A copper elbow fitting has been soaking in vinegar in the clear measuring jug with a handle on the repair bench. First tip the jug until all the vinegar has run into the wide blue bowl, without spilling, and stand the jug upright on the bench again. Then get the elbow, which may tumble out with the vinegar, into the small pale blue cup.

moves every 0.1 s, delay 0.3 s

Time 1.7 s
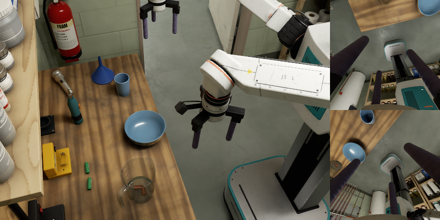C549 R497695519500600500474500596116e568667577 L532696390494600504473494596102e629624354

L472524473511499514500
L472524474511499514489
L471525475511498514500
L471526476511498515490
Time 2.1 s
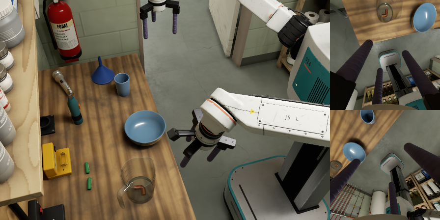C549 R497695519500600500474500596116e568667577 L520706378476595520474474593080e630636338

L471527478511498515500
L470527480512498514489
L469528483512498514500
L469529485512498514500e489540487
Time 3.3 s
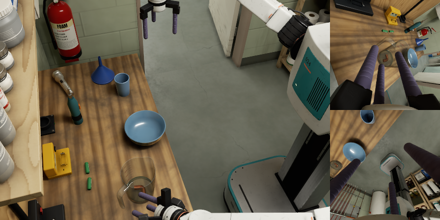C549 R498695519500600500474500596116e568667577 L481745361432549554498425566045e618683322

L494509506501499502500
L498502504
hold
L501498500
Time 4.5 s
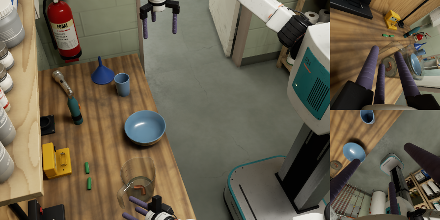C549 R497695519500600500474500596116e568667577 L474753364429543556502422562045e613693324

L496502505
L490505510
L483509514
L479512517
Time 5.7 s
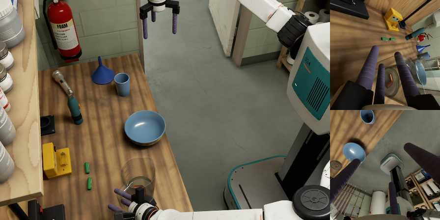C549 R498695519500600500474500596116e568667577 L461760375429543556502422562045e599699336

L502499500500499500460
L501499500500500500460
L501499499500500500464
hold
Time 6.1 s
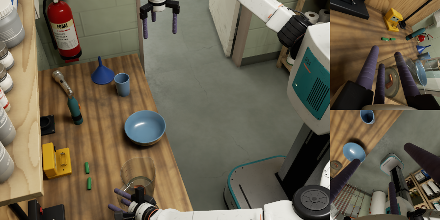C549 R497695519500600500474500596116e568667577 L461761375428543555501422562036e600699336

hold
hold
hold
hold
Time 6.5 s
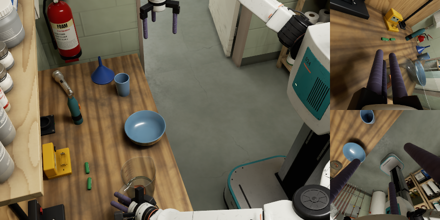C549 R498695519500600500474500596116e568667577 L461760375429543556501421561018e599699336

hold
hold
hold
hold
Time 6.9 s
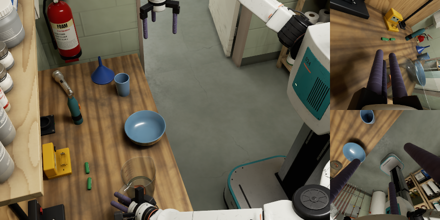C549 R497695519500600500474500596116e568667577 L461760375429543556500421561018e599699336

hold
hold
hold
hold
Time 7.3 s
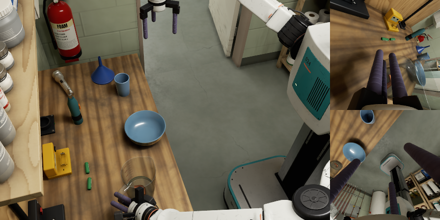C549 R497695519500600500474500596116e568667577 L461760375429543556500421561018e599699336

hold
hold
hold
hold
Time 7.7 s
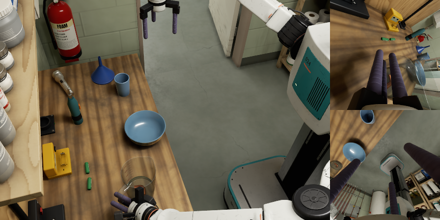C549 R497695519500600500474500596116e568667577 L461760375429543556500421561018e599699336

hold
hold
hold
hold
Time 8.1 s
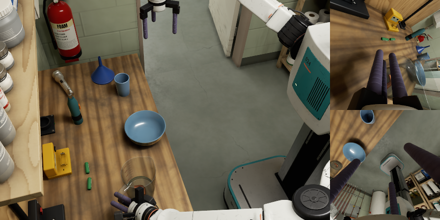C549 R497695519500600500474500596116e568667577 L461760375429543556500421561018e599699336

hold
hold
hold
hold
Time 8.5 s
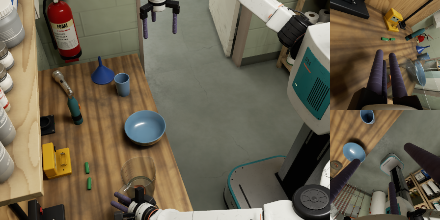C549 R497695519500600500474500596116e568667577 L461760375429543556500421561018e599699336

hold
hold
hold
hold
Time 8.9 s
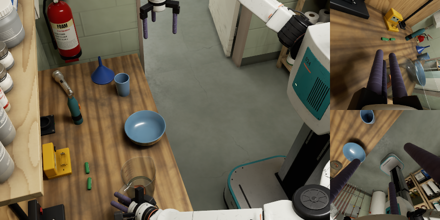C549 R497695519500600500474500596116e568667577 L461760375429543556500421561018e599699336

hold
hold
hold
hold
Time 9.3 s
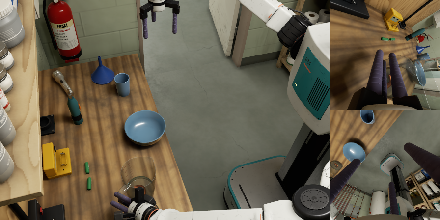C549 R497695519500600500474500596116e568667577 L461760375429543556500421561018e599699336

hold
hold
hold
hold
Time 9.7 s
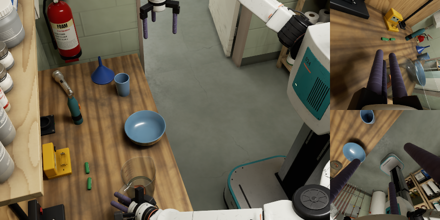C549 R497695519500600500474500596116e568667577 L461760375429543556500421561018e599699336

hold
hold
hold
hold
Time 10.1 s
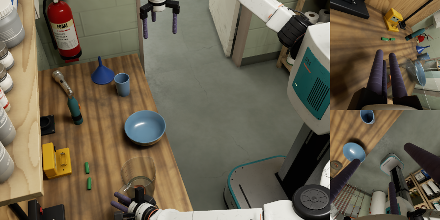C549 R497695519500600500474500596116e568667577 L461760375429543556500421561018e599699336

hold
hold
hold
hold
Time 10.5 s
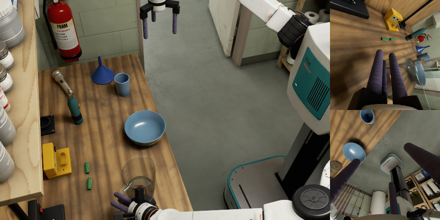C549 R497695519500600500474500596116e568667577 L461760375429543556500421561018e599699336

hold
hold
hold
hold
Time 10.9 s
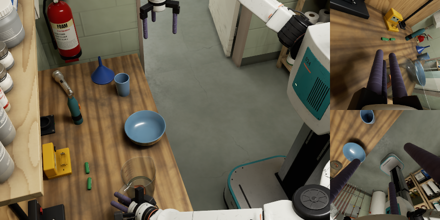C549 R497695519500600500474500596116e568667577 L461760375429543556500421561018e599699336

hold
L501495501
L500489502497500502500
L499480504495500504500
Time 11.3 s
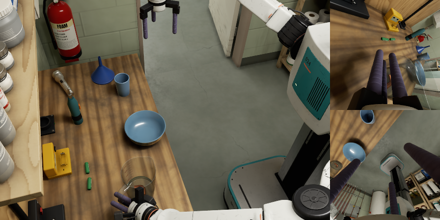C549 R497695519500600500474500596116e568667577 L461760375429543556500421561018e599699336

L498473508494500505500
L497470514493500506500
L496470519491500507500
L494472524489500508500
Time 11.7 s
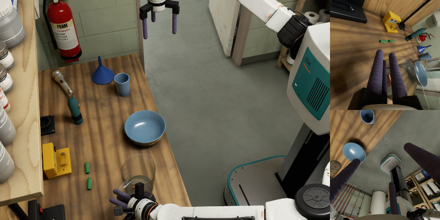C549 R497695519500600500474500596116e568667577 L460754377426543552505426567018e600694335

L493476527489501509500
L492480530489501509500
L492483532488500509500
L492484534488500509500
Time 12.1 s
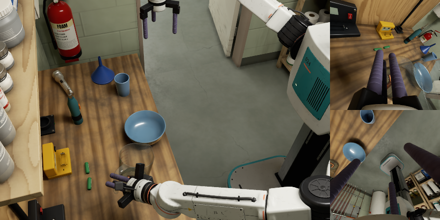C549 R498695519500600500474500596116e568667577 L456743387421541546514440579018e599685337

L493486535489500509500
L493487536489500509500
L493490536489500509500
L494491535489500508500
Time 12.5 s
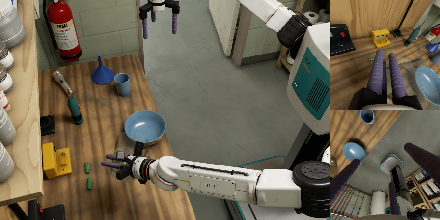C549 R497695519500600500474500596116e568667577 L452736401415536538522459588018e594679345

L495492532490500508500
L497493524492500506500
L500495516495500504500
L501496507498500502500
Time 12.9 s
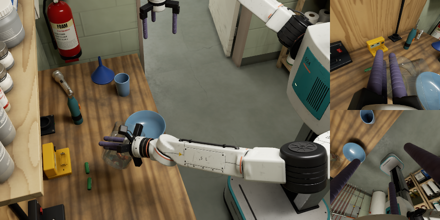C549 R497695519500600500474500596116e568667577 L448733417410530532527478594018e587673357

hold
hold
L502498499500500500500
L502498500
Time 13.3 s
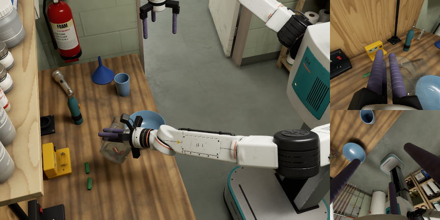C549 R497695519500600500474500596116e568667577 L448732422409528531527484595018e585671361

hold
hold
hold
hold
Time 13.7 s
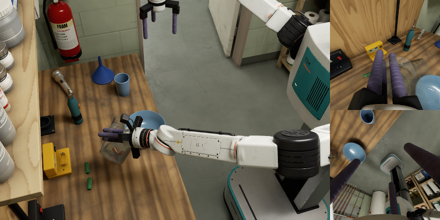C549 R497695519500600500474500596116e568667577 L448732422409529531527485595018e585671361

hold
hold
hold
L505494502498500502500
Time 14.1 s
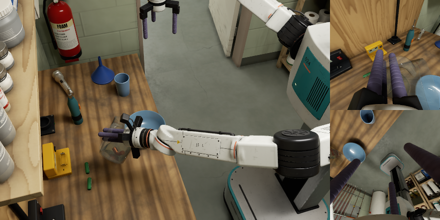C549 R497695519500600500474500596116e568667577 L448732422409529531527485595018e585671361

L508491506495500503500
L510488509493500505500
L511487511491500507500
L511488511490499508500
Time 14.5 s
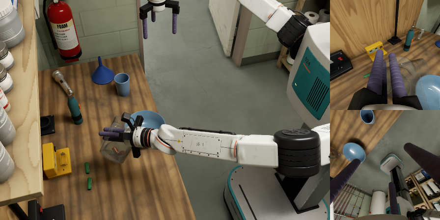C549 R497695519500600500474500596116e568667577 L449731423408527530528489595018e586668363

L510490510491499507500
L509491509492500506500
L509492508492500506500
L509493508493500506500
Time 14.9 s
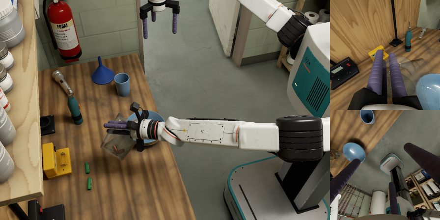C549 R497695519500600500474500596116e568667577 L453727428406521525527506596018e586661368

L508494508494500505500
L508495508494500505500
L508495507494500505500
L508495508494500505500
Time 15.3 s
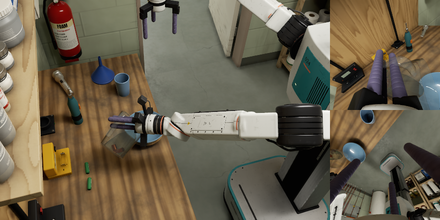C549 R497695519500600500474500596116e568667577 L456724431404515524526519595018e586657374

L508495508494500505500
L509495508494500505500e497500509
L508495508494500505500
L508495507493500505500
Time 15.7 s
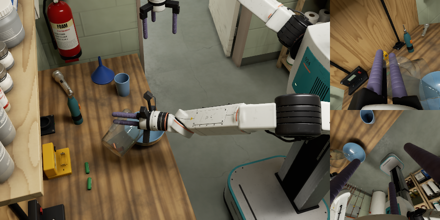C549 R497695519500600500474500596116e568667577 L459723435403510522524531592018e585654379

L509496508493500505500
L508496508494500505500
L508497509494500505500
L508497508494500505500
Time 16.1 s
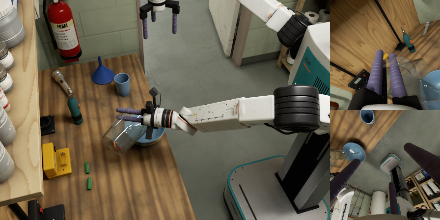C549 R497695519500600500474500596116e568667577 L462722439402505521522542588018e585652383

L509497508494500506500
L509497508493500506500
L509497509492500506500
L509497509492500506500
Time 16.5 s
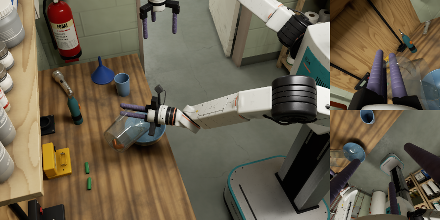C549 R497695519500600500474500596116e568667577 L465721443402499521518551584018e585651389

L510498510492500506500
L510499511492500507500
L510499511492500507500e496507516
L510499511492500507500e495510507
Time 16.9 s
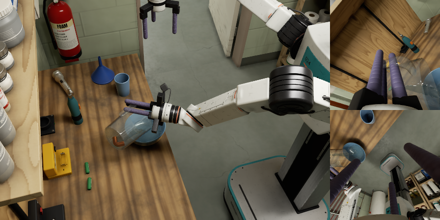C549 R497695519500600500474500596116e568667577 L468720447403493522513563577017e585650397

L510499510492500506500e494511500
L509500508494500505500e495510498
L507500505496500504500e495510498
hold
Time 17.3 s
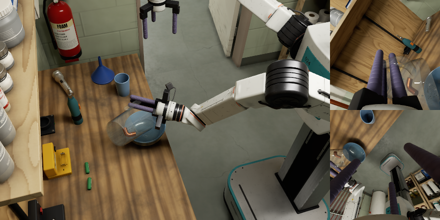C549 R497695519500600500474500596116e568667577 L472721452404487523506573568017e583652400

hold
hold
hold
L502498500499500501500
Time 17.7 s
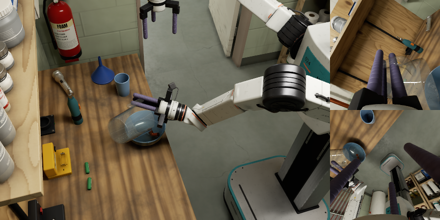C549 R497695519500600500474500596116e568667577 L474721454404484524504575566017e583654400

hold
hold
L501499499500500500500
hold
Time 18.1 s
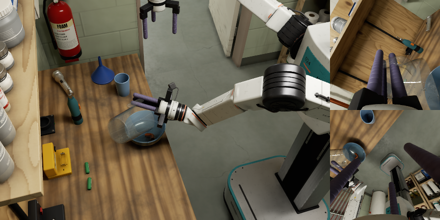C549 R497695519500600500474500596116e568667577 L474721454404484524504576565017e583654400

hold
L502498499
hold
hold
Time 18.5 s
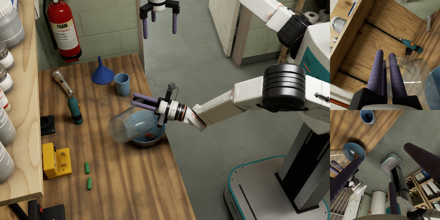C549 R497695519500600500474500596116e568667577 L474721454404484524504575566017e583654400

hold
hold
L498498495502500498500
L494497490506500496500
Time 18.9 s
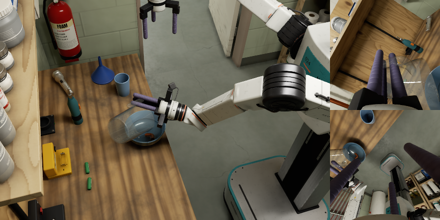C549 R497695519500600500474500596116e568667577 L474721454404484524504575566017e583654400

L490497485509500493500
L488497482512500491500
L487498480513500490500
L487499480513500489500
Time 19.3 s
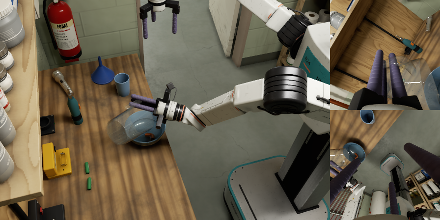C549 R497695519500600500474500596116e568667577 L471721450403488522508569572017e583653395

L487500480514500489500
L488501480514500489500e502510471
L488503480514500489500
L488504480514500490500
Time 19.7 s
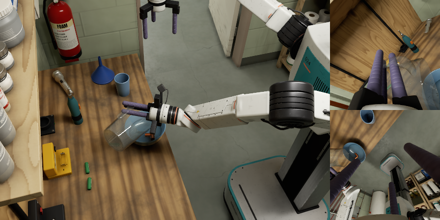C549 R497695519500600500474500596116e568667577 L464721442402500521518550584017e584654383

L487504480514500490500
L488505480514501489500
L492505478514501489500
L495505474514500489500
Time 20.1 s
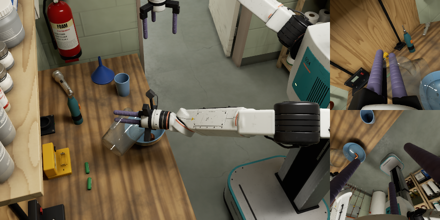C549 R497695519500600500474500596116e568667577 L457723434403512522524527593017e585659372

L498504470514500490500
L501504466514500490500
L504506464514500489500
L505506464514500489500
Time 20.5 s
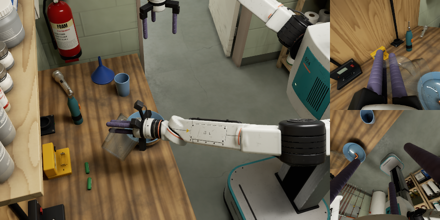C549 R497695519500600500474500596116e568667577 L454726423406523526527502596017e588664361

L505507464514500489500
L505509464514500489500
L506511464514500490500
L507512466515500490500
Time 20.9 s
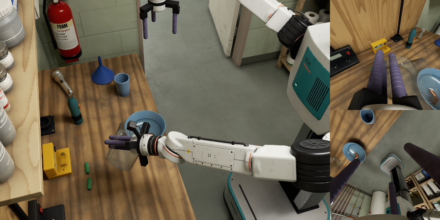C549 R497695519500600500474500596116e568667577 L455730407411532532525477594017e594669348

L507514467515500489500
L506516469514501489500
L506518472514500490500
L506520474514500489500
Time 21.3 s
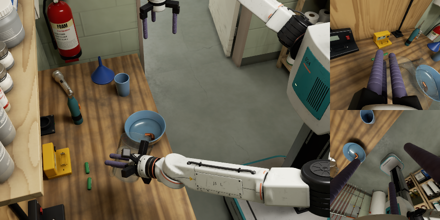C549 R497695519500600500474500596116e568667577 L457736392417539540519453586017e599677339

L506523477515500489500
L506524480514500490500
L506525484512500491500
L504523488511499492500
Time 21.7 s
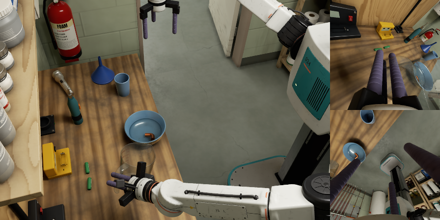C549 R497695519500600500474500596116e568667577 L459745381424543549510433574017e600686336

L503520492508499494500
L503516495504500497500
L503510498
L502505500
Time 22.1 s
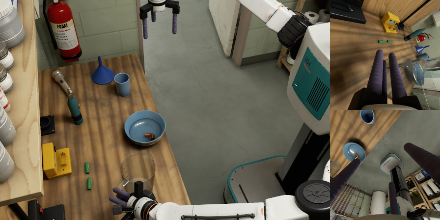C549 R497695519500600500474500596116e568667577 L460756375429544555501422562017e599695336

hold
L502499500
hold
hold
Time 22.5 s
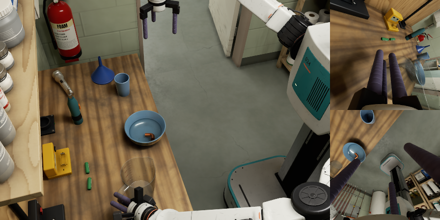C549 R497695519500600500474500596116e568667577 L461760375430543556500421561017e598697337

hold
hold
L502499500
hold
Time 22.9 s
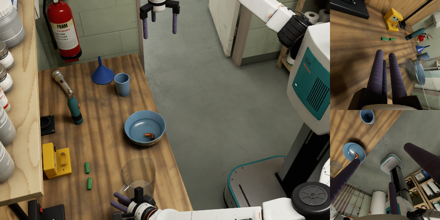C549 R497695519500600500474500596116e568667577 L461760374429543556500421561017e599697337

hold
R499504492500497499496 L502499500500500500528
R497509484500493498483 L503499499
R495516474499489497500 L507496495
